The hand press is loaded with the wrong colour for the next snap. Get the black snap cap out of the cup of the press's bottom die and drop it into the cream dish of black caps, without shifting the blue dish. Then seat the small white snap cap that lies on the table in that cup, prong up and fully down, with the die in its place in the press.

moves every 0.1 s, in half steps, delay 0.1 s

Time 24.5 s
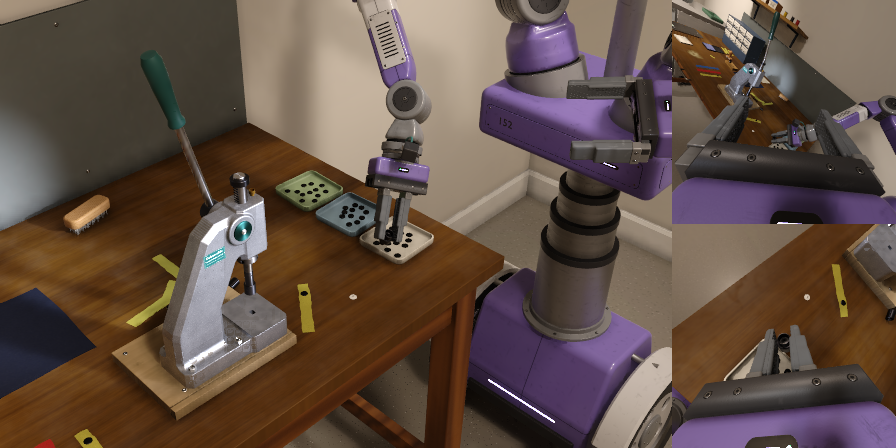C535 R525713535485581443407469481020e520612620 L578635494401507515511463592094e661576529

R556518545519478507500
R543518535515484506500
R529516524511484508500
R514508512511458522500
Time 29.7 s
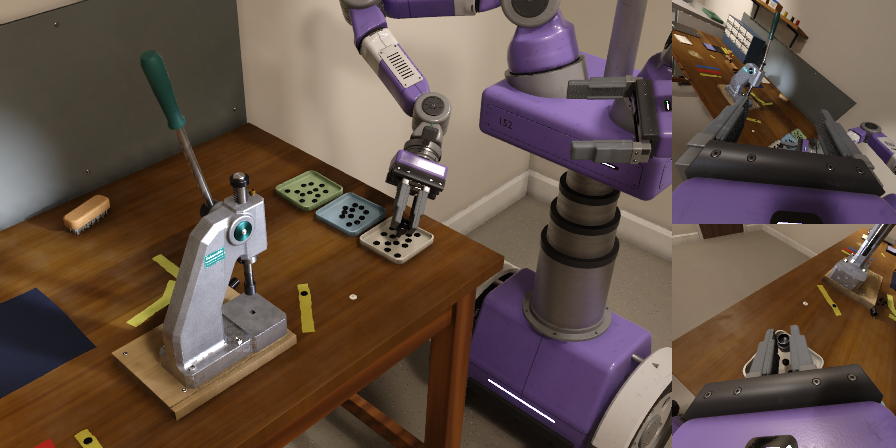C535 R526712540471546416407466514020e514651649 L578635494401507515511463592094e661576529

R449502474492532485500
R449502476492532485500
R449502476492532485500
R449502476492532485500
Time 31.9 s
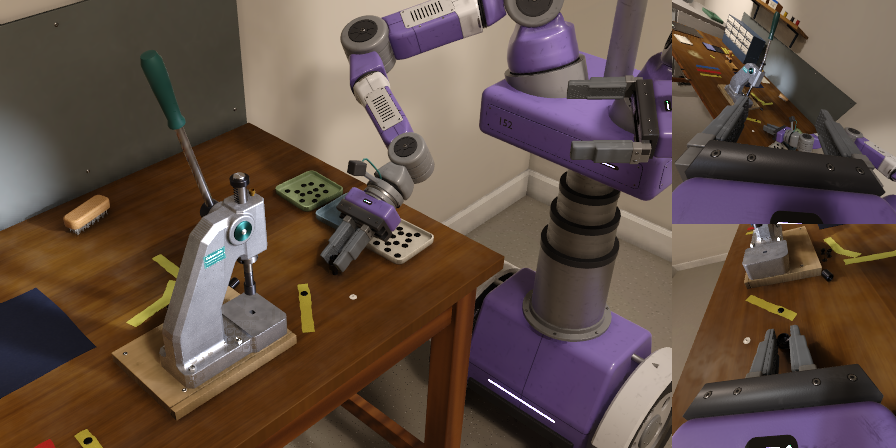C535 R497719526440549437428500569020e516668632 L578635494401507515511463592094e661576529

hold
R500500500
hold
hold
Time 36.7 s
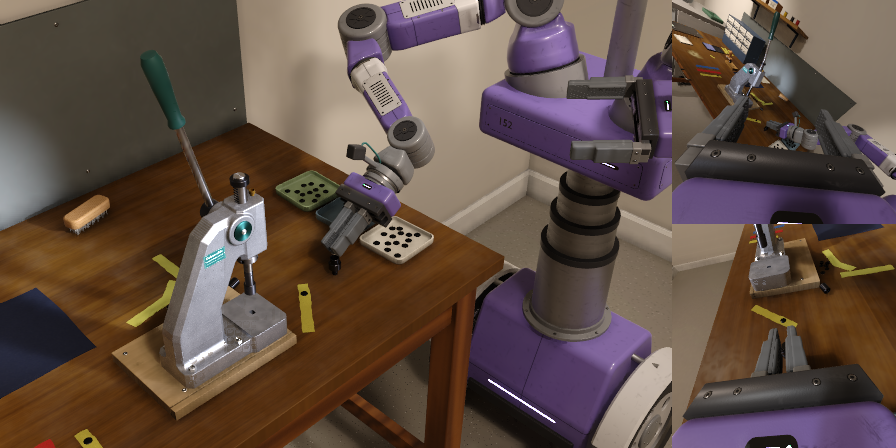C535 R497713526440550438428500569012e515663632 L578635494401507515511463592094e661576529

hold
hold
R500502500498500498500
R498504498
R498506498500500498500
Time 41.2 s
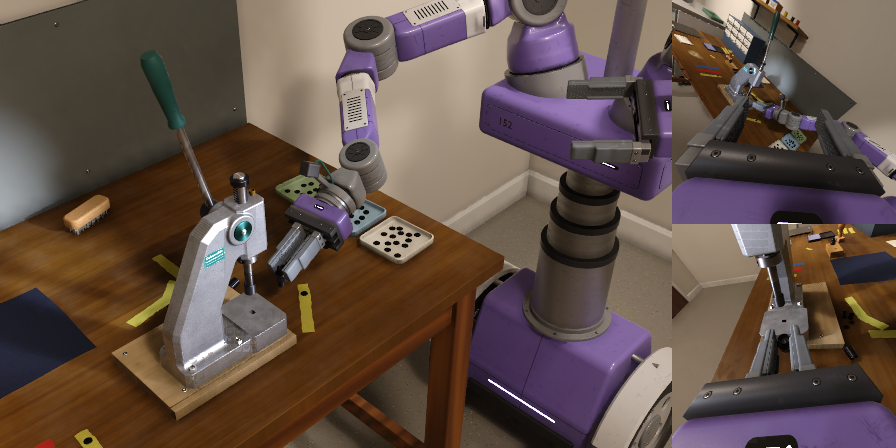C535 R475704499442536427421500562020e518663612 L578635494401507515511463592094e661576529

R471504463498500502500
R476502470
R481502477
R485502480
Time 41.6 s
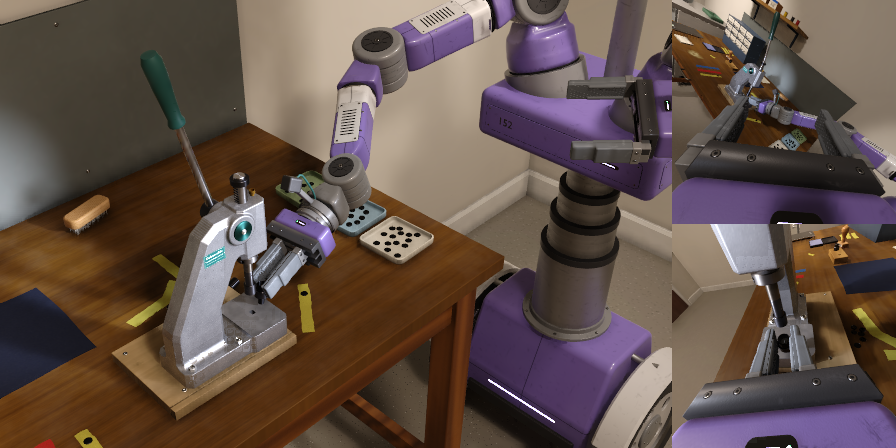C535 R469705491442534426421500562020e522663603 L578635494401507515511463592094e661576529

R486500482
R492500489
hold
hold
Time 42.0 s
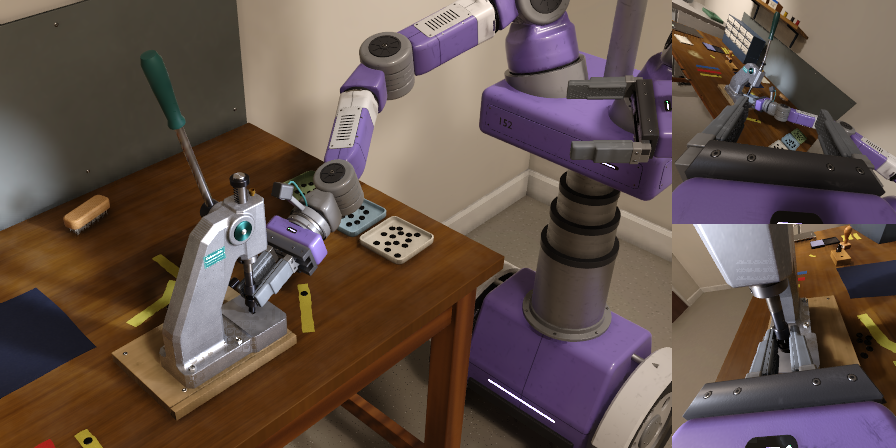C535 R467705488442535426421500562020e524663599 L578635494401507515511463592094e661576529

hold
R500502500
R500504500
R500504500
R500504500
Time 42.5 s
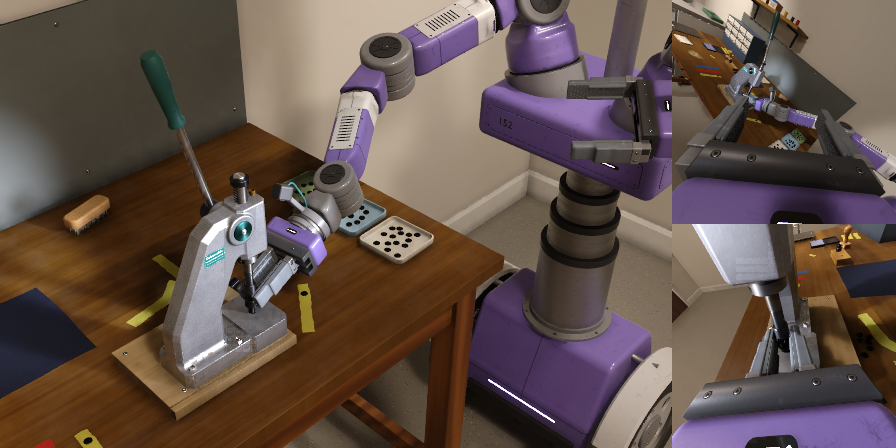C535 R467706488442534426421500562020e524664599 L578635494401507515511463592094e661576529

R500502502
R502502502502500498500
R500504500509500493500
R499506496514500488500
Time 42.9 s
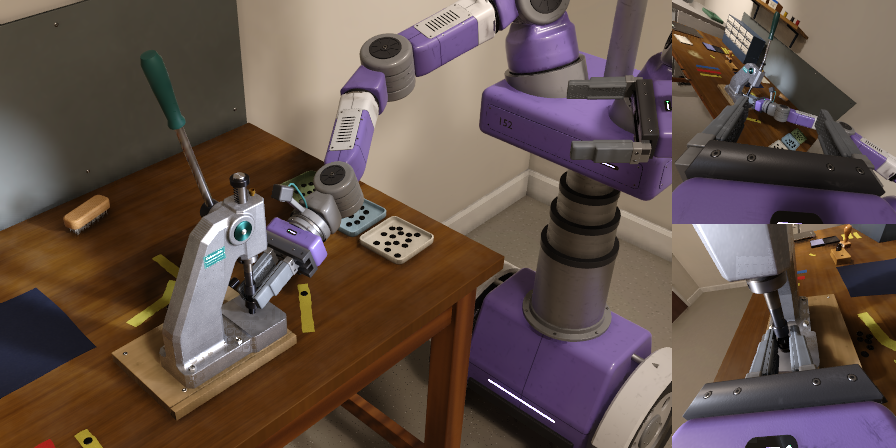C535 R467706488442536427421500562020e524662598 L578635494401507515511463592094e661576529

R497502495518500486500
R497500495518500488500
R496498497509500491500
R498500500503500496500
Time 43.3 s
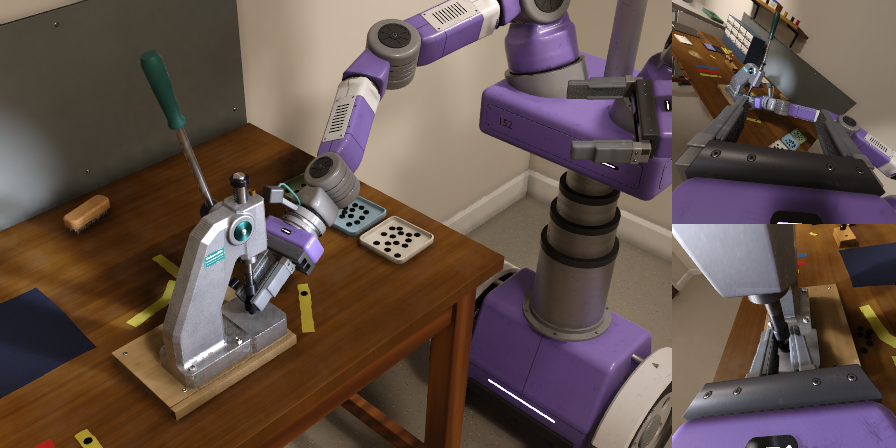C535 R466707487446549432421500562020e526653592 L578635494401507515511463592094e661576529

hold
hold
R500506500
R500510500
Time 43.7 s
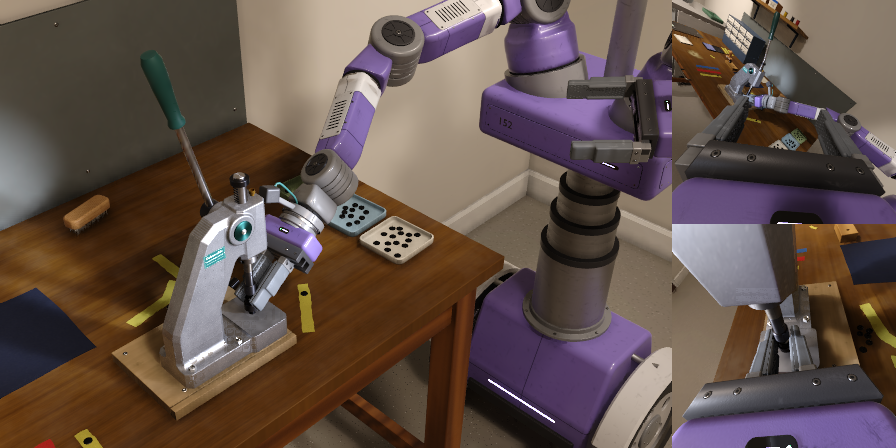C535 R466707487447550432421500562020e526653592 L578635494401507515511463592094e661576529

R500512500
R500510500
hold
R500502500
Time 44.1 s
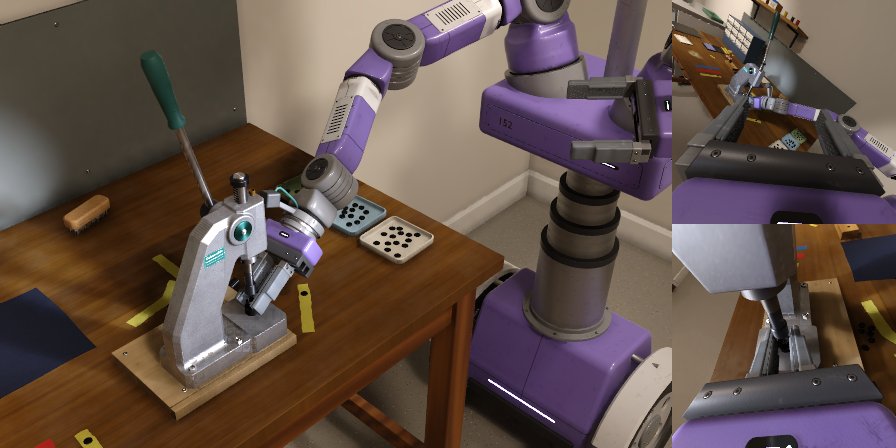C535 R466709487447550432421500562020e526655591 L578635494401507515511463592094e661576529

hold
hold
R500502500500500500520
hold
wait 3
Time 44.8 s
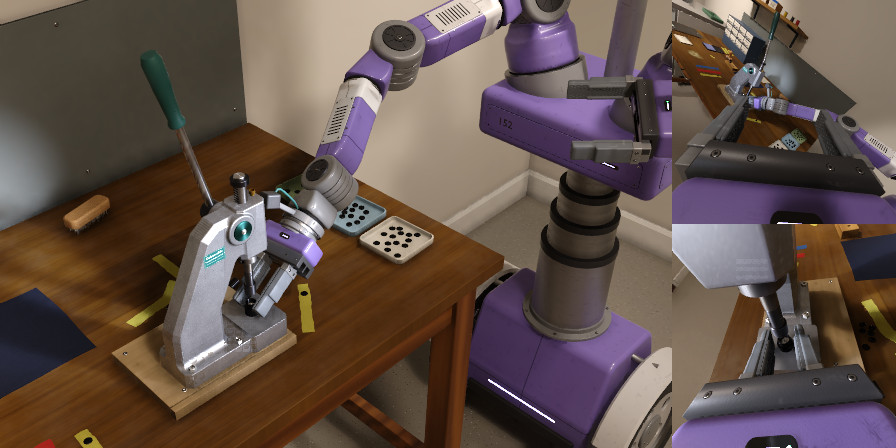C535 R466710487447550432421500562040e526655591 L578635494401507515511463592094e661576529

hold
R505496505
R512490516
R518484527500500500520
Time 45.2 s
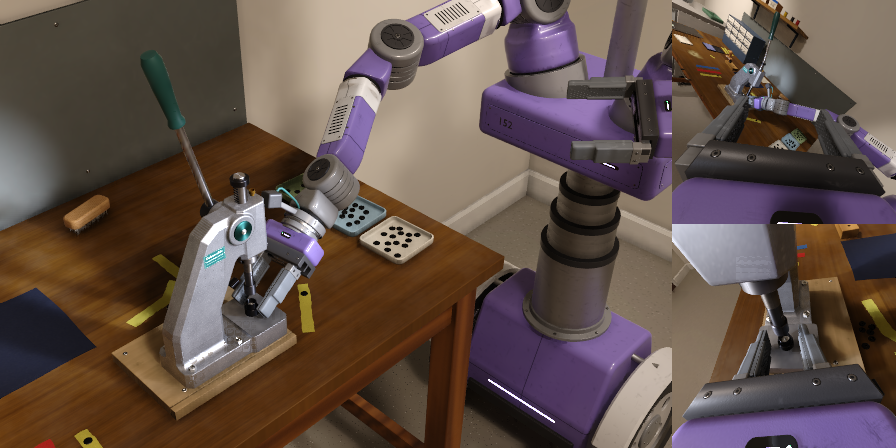C535 R468709489447550432421500562040e524654594 L578635494401507515511463592094e661576529

R525476534
R532468541
R539456548
R543450553
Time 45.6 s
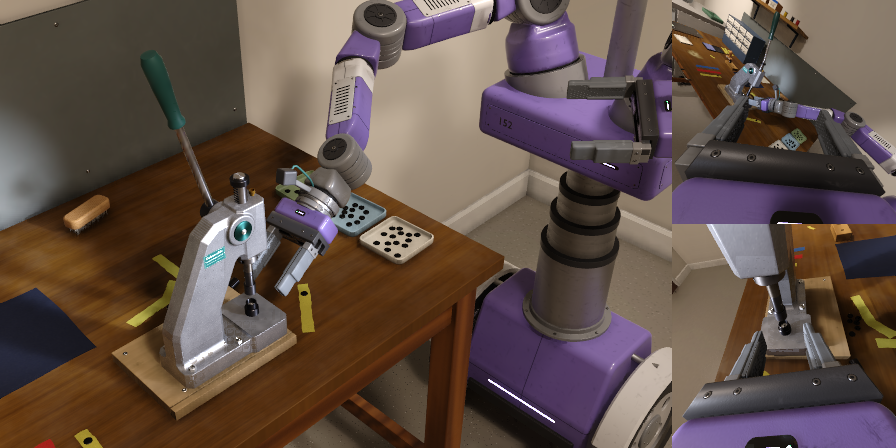C535 R475702498447550432421500562060e518648607 L578635494401507515511463592094e661576529

R541450552
R534460543
R522474529
R512486514
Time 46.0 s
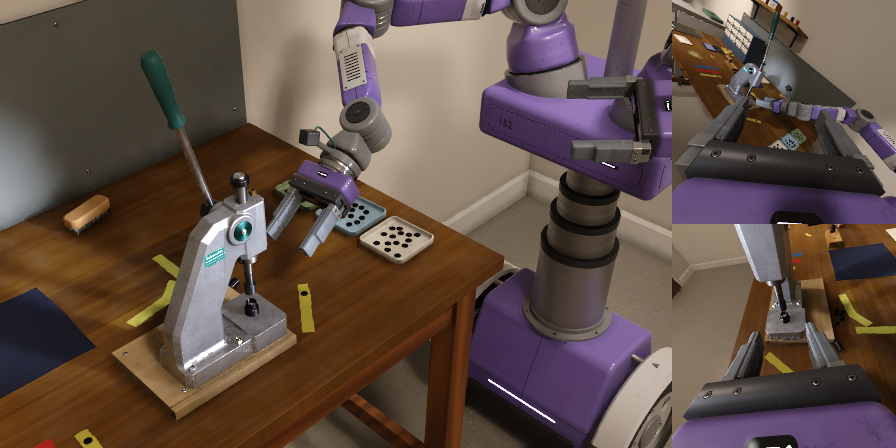C535 R482693507447550432421500562060e514640618 L578635494401507515511463592094e661576529

R505494505
hold
hold
hold
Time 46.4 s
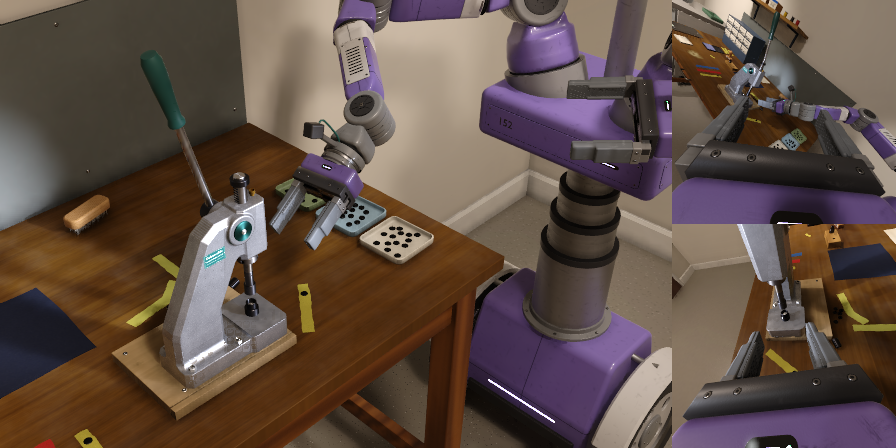C535 R483692508447550432421500562060e514639619 L578635494401507515511463592094e661576529

hold
hold
hold
hold
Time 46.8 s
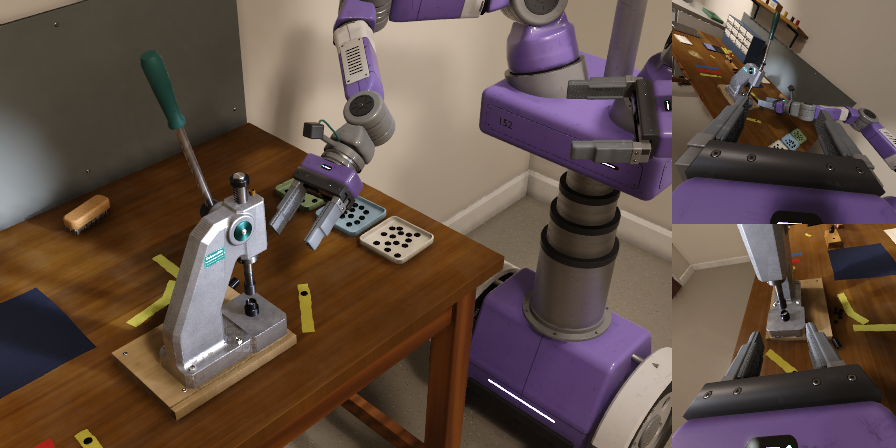C535 R483692508447550432421500561060e514639619 L578635494401507515511463592094e661576529

hold
hold
hold
hold
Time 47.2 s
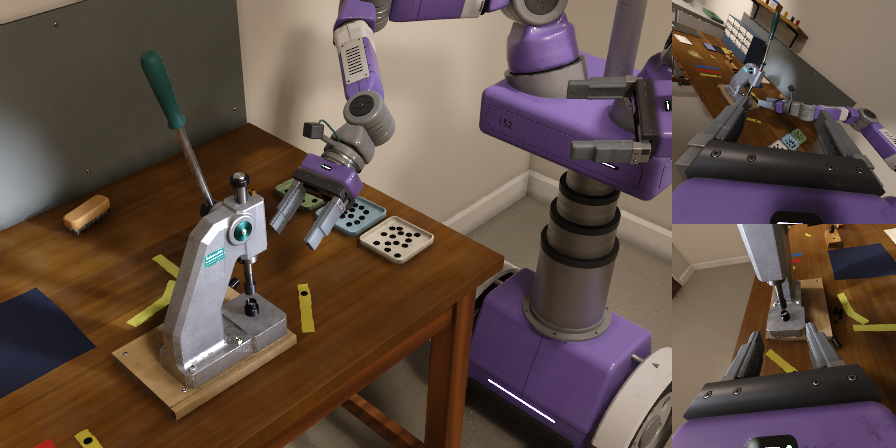C535 R483692508447550432421500561060e514639619 L578635494401507515511463592094e661576529

done
